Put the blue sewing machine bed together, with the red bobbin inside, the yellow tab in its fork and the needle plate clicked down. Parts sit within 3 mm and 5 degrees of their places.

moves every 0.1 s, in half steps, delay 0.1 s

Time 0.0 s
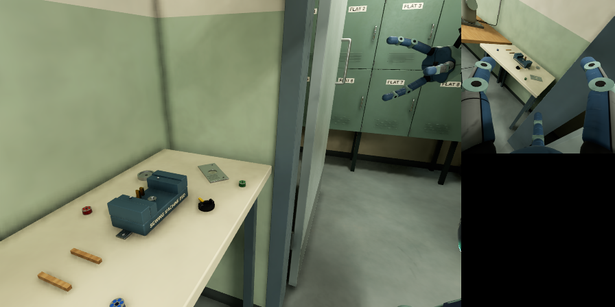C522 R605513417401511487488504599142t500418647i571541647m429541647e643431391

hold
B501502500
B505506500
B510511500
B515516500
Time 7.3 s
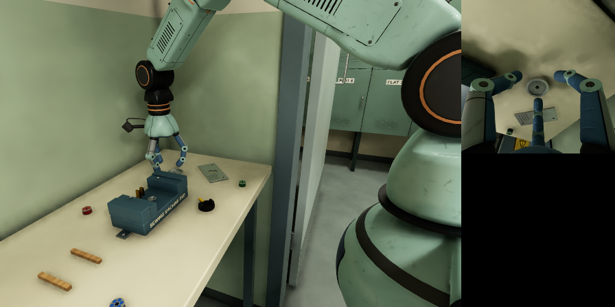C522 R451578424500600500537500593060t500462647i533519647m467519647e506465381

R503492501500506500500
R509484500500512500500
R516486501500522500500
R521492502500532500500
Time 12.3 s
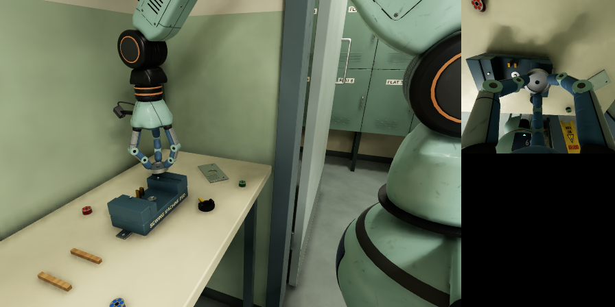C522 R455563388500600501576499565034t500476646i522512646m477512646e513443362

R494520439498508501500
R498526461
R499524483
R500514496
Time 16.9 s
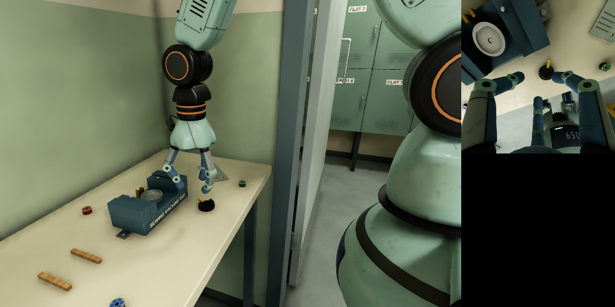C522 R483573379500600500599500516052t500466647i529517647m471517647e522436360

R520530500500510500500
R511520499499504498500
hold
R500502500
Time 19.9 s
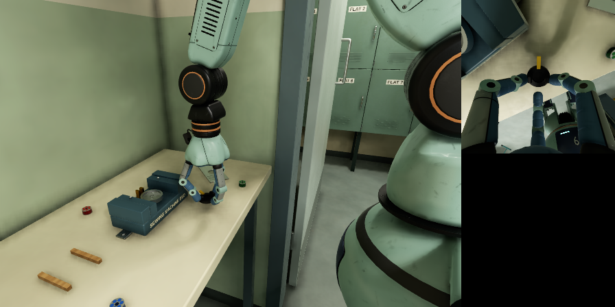C522 R487579378500600500600500509034t500473646i523515646m482510645e520438362

R500498500
R498486501
R494472501500498500500
R480456500500490500500
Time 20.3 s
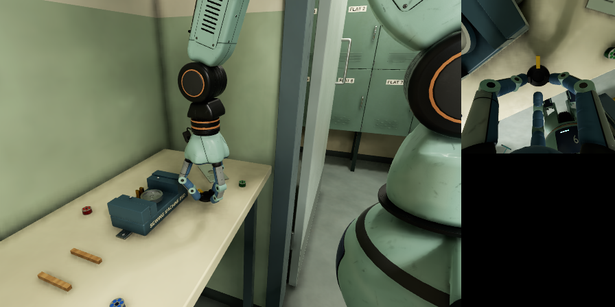C522 R486576379500600500600500510035t500473646i524514646m482510645e522436361

R464448499500480500500
R442454498500468500500
R424468497500458500500
R415486497500454500500
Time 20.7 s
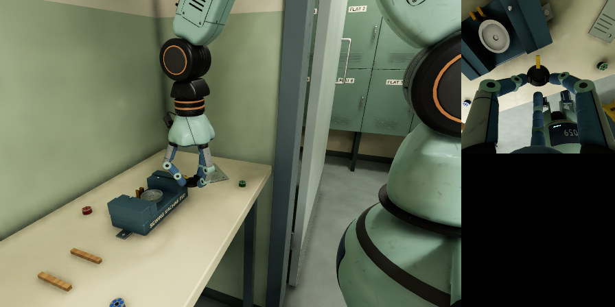C522 R475566378500600500595500532035t500473646i524514646m482510645e522435357

R418502498500456500500i496496498
R428516498500460500500
R444524497498468501500
R463526497499480503500
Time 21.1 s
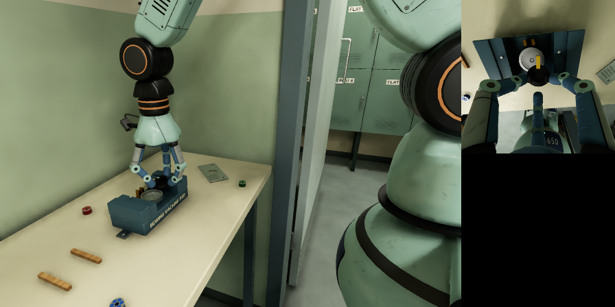C522 R461568378501600500583499556035t500473646i524514646m482510645e515440358

R480522500501490502500
R494512501
hold
hold
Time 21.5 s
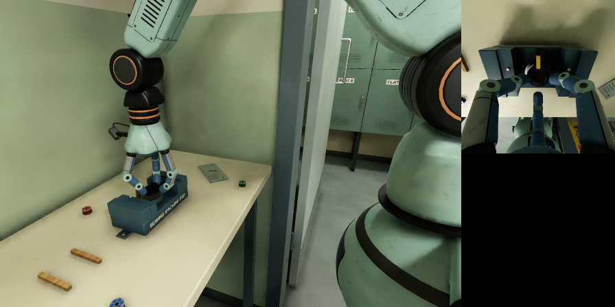C522 R457572378500600500579499562035t500473646i524515646m482510645e510444358

hold
R500502500
R502506499500502500500
R501508497500504500500
R499510498
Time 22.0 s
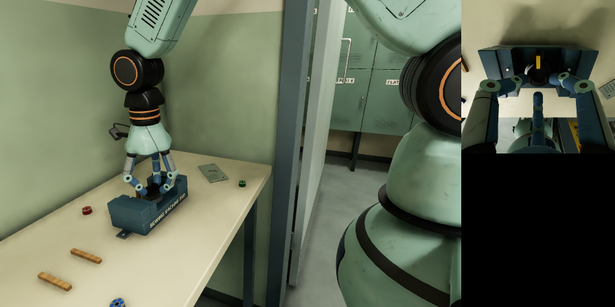C522 R457572377500600500579500561035t500473646i524515646m482510645e510444359

R500510500
R500508500
R500506500
hold
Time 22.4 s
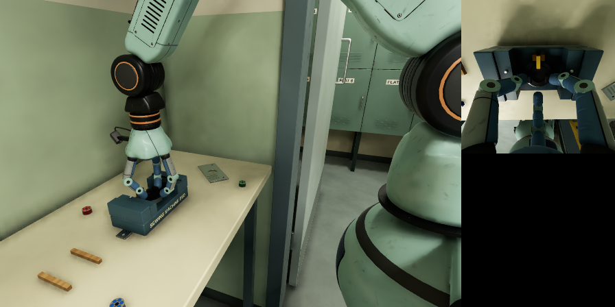C522 R457574377500600500580500560035t500473646i524515646m482510645e509446359

hold
hold
Rt500502500i498497499
Rt500501500i499500500
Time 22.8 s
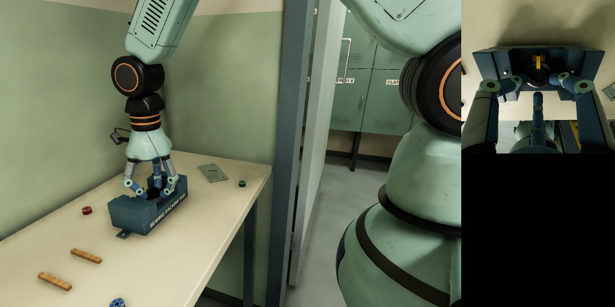C522 R457575377500600500580500560035t500473646i524515646m482510645e509446359

Rt500498500i502501500m498501500
Rt500496500i503502500m497502500
Ri503501500m497502500
Rt500498500
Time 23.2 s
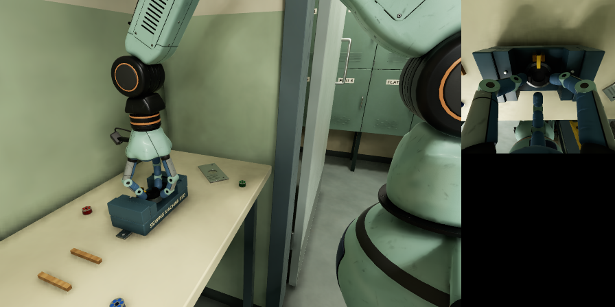C522 R457575377500600500580500560040t500470646i526516646m480511645e509446359

Ri501500500m495503501
hold
R500492500
R500480500
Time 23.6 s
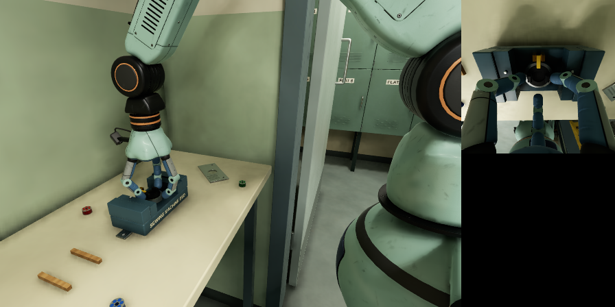C522 R457574377500600500580500560044t500469646i527516646m476514645e509445359

R500468500m498501500
R500460500m498501501
R500468500m498501501
R500484500t500499500
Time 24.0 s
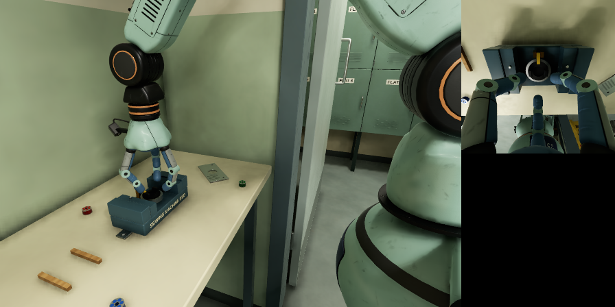C522 R457567377500600500580500560046t500469646i527516646m474515646e513442357

Rm499501500
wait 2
Rt500498501i503501501m497502501
Rt500486504i513507504m487507504
Rt500471504i529516504m472516504
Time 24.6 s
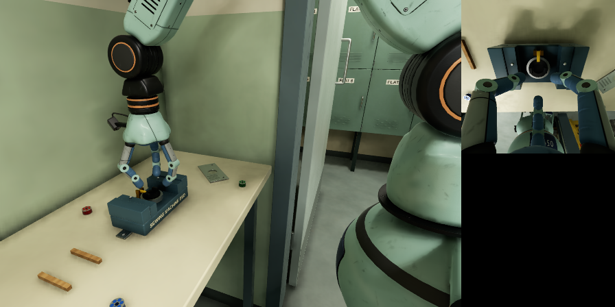C522 R457566377500600500580500560048t500468646i527516646m472516646e513441357

Rt500457500i538521500m463521500
Ri533519497m468519497
Rt500478496
Rt500489497m491505497
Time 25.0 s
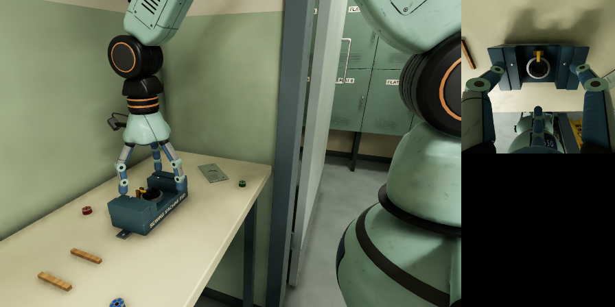C522 R457566377500600500580500560136t500425649i566538649m434538649e513441357

hold
Rt500498499
hold
R498494501t500514501i490494500m510494500
